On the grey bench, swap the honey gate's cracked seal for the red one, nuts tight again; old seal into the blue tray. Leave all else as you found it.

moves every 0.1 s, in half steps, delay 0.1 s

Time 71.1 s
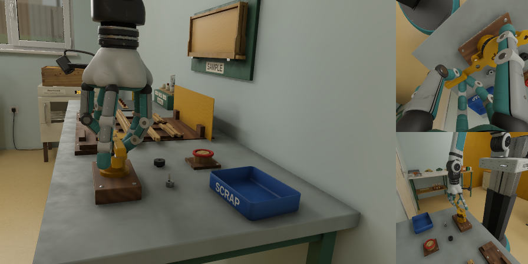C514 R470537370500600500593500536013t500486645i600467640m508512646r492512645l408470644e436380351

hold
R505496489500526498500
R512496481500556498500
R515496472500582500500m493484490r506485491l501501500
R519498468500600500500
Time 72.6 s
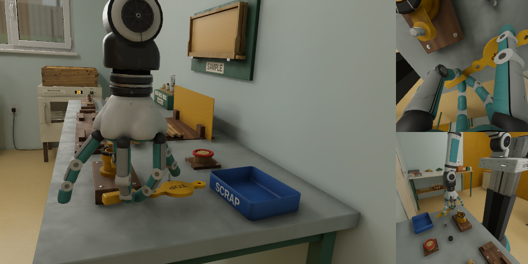C514 R477555358500600499559499419013t500486645i600467640m508512646r492512645l411471645e450396347

R500526498
R498520498
R498514498
R498508498
R500502498m495483490
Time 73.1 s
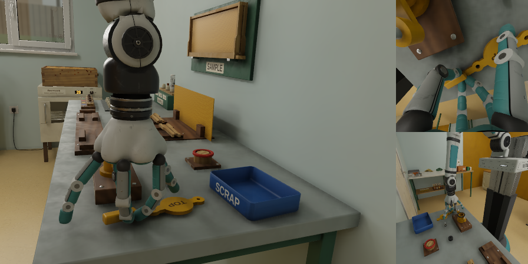C514 R477562358500600499559499419013t500486646i600467640m508512646r492512645l411471645e452400348

R500500498
hold
hold
Rt500515492m495488493r504489494
Rt500505497m499496498r501496498
Rt500499500m500501500r500501500
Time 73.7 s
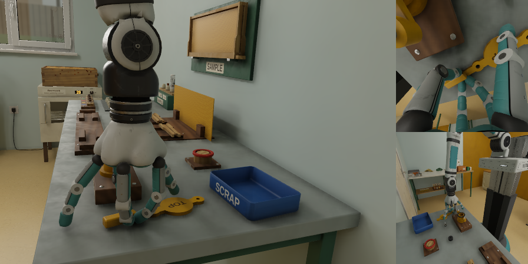C514 R477562358500600499559499419013t500485646i600467640m508512646r492512645l411471645e452401348

R500496498
Rm501501500r499501500
R498494498t500500499
R498482498t500497500i501500499m503502500r498502500l498499499
R500468498t500492500i505499496m506506500r495506500l491497495
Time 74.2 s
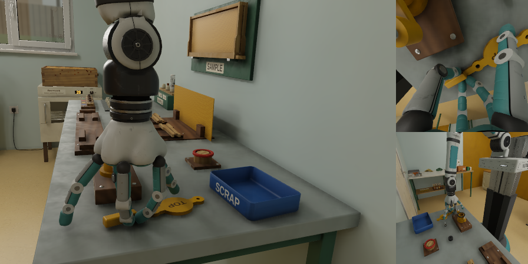C514 R477560358500600500559499419018t500483646i599467640m509514646r491514646l411471645e451399348

R498450498t500488500i508498494m507509500r493509500l487496493
R496432500500496500500t500488500i510497492m508510500r492510500l483494490
R493416511500474500500t500488500i509497493m508510501r492511501l486495490
R487410526500448502500t500489501m507510501r492510501l490496492
R475424549500420502500t500490501i504499496m507509501r493509501
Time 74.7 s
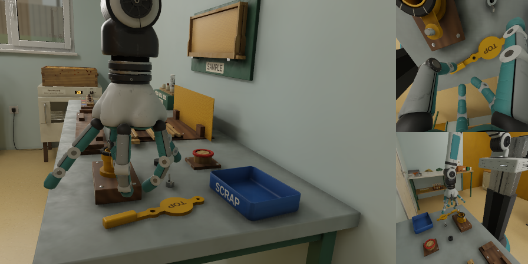C514 R476543360501600500570499428048t500467646i610464632m519525646r482526646l392465634e441383346

R464444571500400500500t500493500
R457468585500392500500i503499497l496499496
R454490590500394502500
R457510585500412502500l496499496
R464524572500434502500l498499498
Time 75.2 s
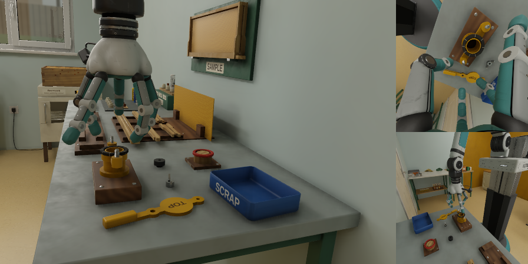C514 R465534384500600499598500520066t500459646i611464631m524533647r476533647l391465633e430379358

R477542543502464500500
R490552515502490500500
R498544500l496499496
R500528496
R500512496
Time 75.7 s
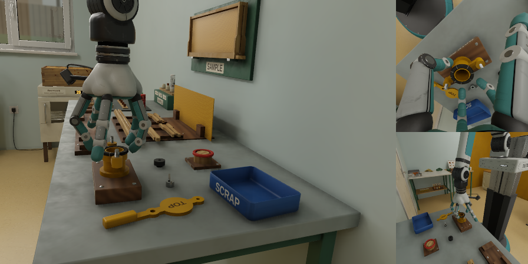C514 R462545390500600499593500536066t500459646i612464630m524533647r476533647l391464633e433388365

Rl497499498
R500498498
Rl496499496
Rl498499498
hold
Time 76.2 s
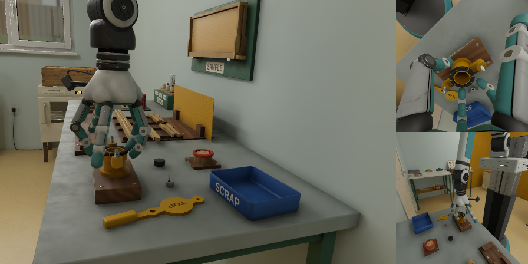C514 R462546390500600500593500536066t500459646i612464630m524533647r476533647l387463629e433388366

hold
Rt500503501i501499499m497496500r502497500
Rt500506501m495494500r504494500
Rt500510500m493491500r506491500
Rt500506500i501500499m496495500r503496500
Rt500506500m497496500r503495500
Rt500503499m498498499r502498499
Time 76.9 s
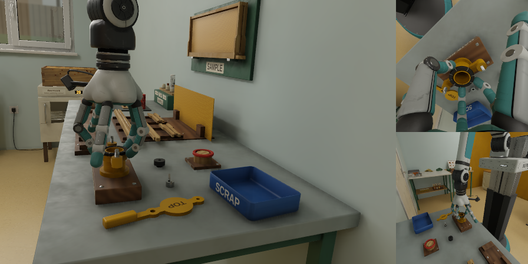C514 R462546390500600500593500536049t500467647i611464631m519526647r481526647l388463629e433388366

Rt500506497i498501502m496495497r503496498l503502503
Rt500507497i495502505r504495497l506502505
R500492496t500509497i492502506m495494497r505494497l506502505
R500480496i492502506l506502505
R500464498i494502505r504494498l506502505
R504450498t500505498i494502504m497495498l506502505
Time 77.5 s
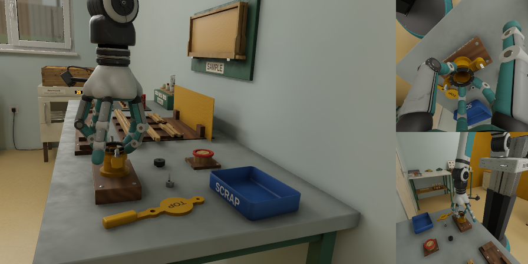C514 R462541390500600500593500536040t500472645i603467638m516523646r483523645l396466636e432385364

R524448497500492500500i494502504m497495498l506502504
R556458494500478500500i496501503m497496499r503498499l506502504
R583474491500462500500i496501503l506502504
R597488489500448500500t500503499i497501502l506502504
R604498490500440500500i501500499r502498499
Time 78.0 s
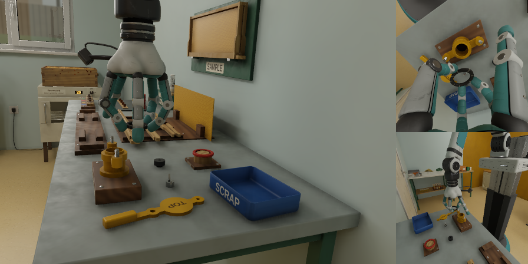C514 R482533388500600500577500564038t500473645i595469643m516521646r484522645l404469642e435384358

R604500490500438500500
R602498491500438500500l501500500
R601496489500438500500
R603498488500438498500
R604502490502440498500l502501501
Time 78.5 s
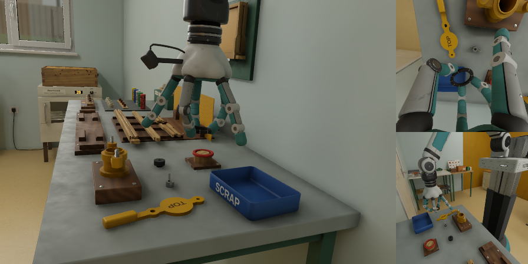C514 R511533386500600500528500596038t500473645i594469644m516521646r484522645l406469643e446395354

R596514491502440498500l503501501
R585534490500438498500m497498499
R564550493500438498500l503501501
R538556496500438500500
R518550496500444498500
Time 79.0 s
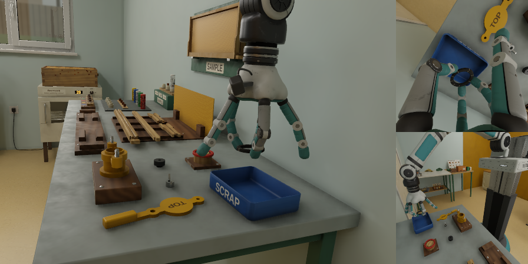C514 R529545385499600499470500595038t500473645i594469644m515521646r484522645l410471645e456416353

R506538497502456498500
R500524498502472498500
hold
R498500500500498500500i506498496
hold
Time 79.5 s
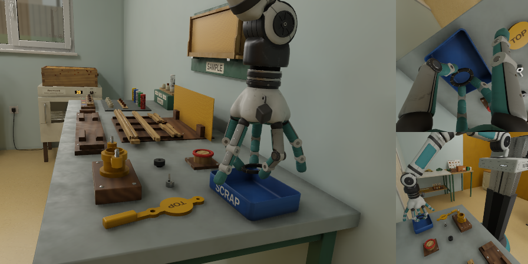C514 R529549385500600500454500589038t500473645i595469643m515521646r484522645l410471645e458421353

hold
Rl499500500
hold
hold
R497510494
R497524492
